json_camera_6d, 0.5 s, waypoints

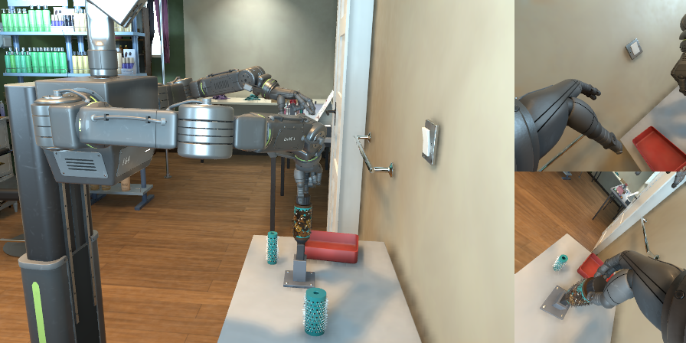R 112 64 1113, -1 97 23, 19 -23 96, 25, tips 14 21 104, 20 57 105, 5 59 106, -8 34 51, -18 33 46. L 118 -159 1331, 32 94 -10, -85 33 41, 81, tips 13 11 103, 20 -89 104, 5 -89 105, -8 -34 56, -18 -33 50. Base. Camera 573, 1 -97 -25
{"right": {"position": [0.112, 0.064, 1.113], "rotation": [-0.982, -0.051, 0.179, 0.186, -0.228, 0.956], "gripper": 0.025, "thumb": [0.014, 0.021, 0.104], "index": [0.020, 0.057, 0.105], "middle": [0.005, 0.059, 0.106], "ring": [-0.008, 0.034, 0.051], "little": [-0.018, 0.033, 0.046]}, "left": {"position": [0.118, -0.159, 1.331], "rotation": [-0.421, 0.052, -0.905, -0.847, 0.335, 0.413], "gripper": 0.081, "thumb": [0.013, 0.011, 0.103], "index": [0.020, -0.089, 0.104], "middle": [0.005, -0.089, 0.105], "ring": [-0.008, -0.034, 0.056], "little": [-0.018, -0.033, 0.050]}, "base": [0.000, 0.000, 0.000]}

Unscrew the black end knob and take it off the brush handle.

{"right": {"position": [0.111, 0.063, 1.114], "rotation": [-0.983, -0.051, 0.177, 0.184, -0.241, 0.953], "gripper": 0.029, "thumb": [0.014, 0.018, 0.104], "index": [0.020, 0.059, 0.105], "middle": [0.005, 0.061, 0.106], "ring": [-0.008, 0.034, 0.051], "little": [-0.018, 0.033, 0.046]}, "left": {"position": [0.118, -0.159, 1.333], "rotation": [-0.421, 0.052, -0.905, -0.847, 0.336, 0.413], "gripper": 0.081, "thumb": [0.013, 0.010, 0.103], "index": [0.020, -0.089, 0.104], "middle": [0.005, -0.090, 0.105], "ring": [-0.009, -0.034, 0.056], "little": [-0.017, -0.033, 0.050]}, "base": [0.000, 0.000, 0.000]}
